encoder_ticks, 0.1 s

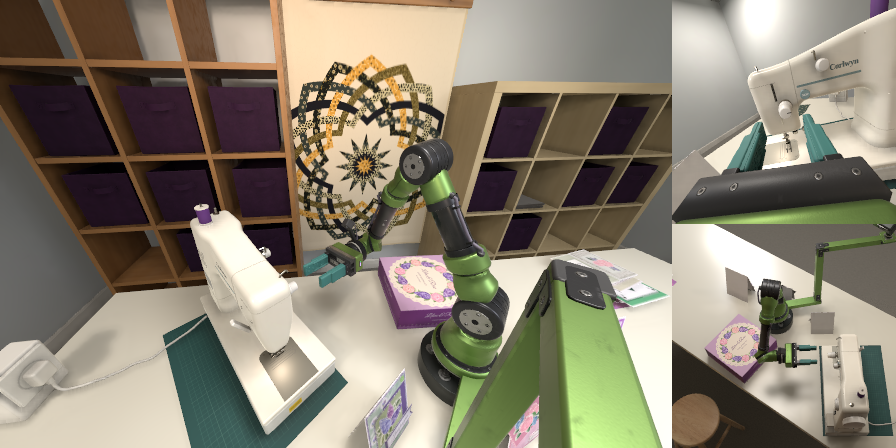R joints 4 27 -16 130 42 124 -17, 334 121 210, 16 99 0, 98 -16 -6, 52. Camera 36 428 575, 54 -70 -47, -79 -61 0
2089,2355,1872,3527,2530,3457,1860,52

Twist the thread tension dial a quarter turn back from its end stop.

2035,2353,1854,3528,2576,3442,1969,52
